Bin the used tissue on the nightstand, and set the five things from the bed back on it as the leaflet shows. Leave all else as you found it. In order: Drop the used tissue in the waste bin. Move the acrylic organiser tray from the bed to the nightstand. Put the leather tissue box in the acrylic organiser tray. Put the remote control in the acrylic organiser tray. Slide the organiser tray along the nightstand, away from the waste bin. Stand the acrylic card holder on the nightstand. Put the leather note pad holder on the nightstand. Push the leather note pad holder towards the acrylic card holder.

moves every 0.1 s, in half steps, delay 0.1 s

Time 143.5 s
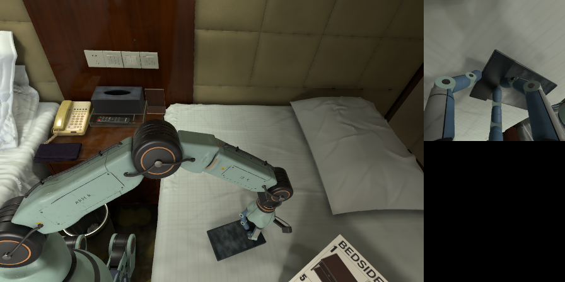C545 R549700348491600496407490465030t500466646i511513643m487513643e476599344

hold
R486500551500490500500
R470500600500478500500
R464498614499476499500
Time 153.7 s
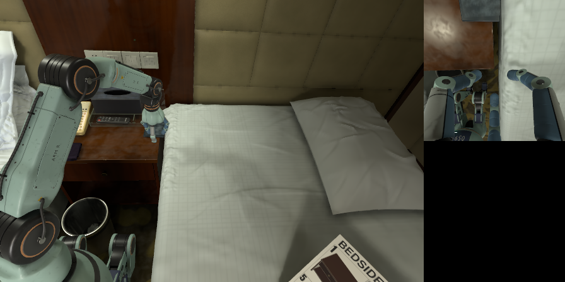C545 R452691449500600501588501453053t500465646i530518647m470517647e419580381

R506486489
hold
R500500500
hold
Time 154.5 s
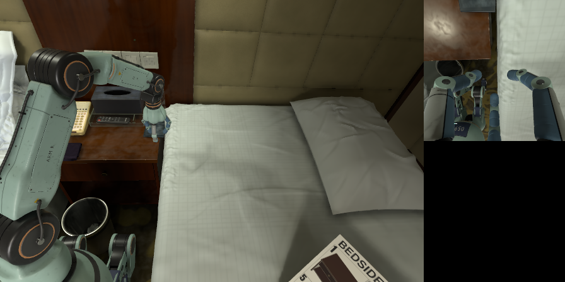C545 R454687446500600500588500453053t500465646i530518647m470517647e419579380

hold
hold
hold
hold
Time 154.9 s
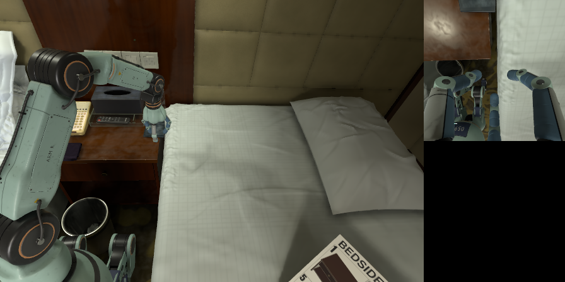C545 R454687446500600500588500453053t500465646i530518647m470517647e419579380

done
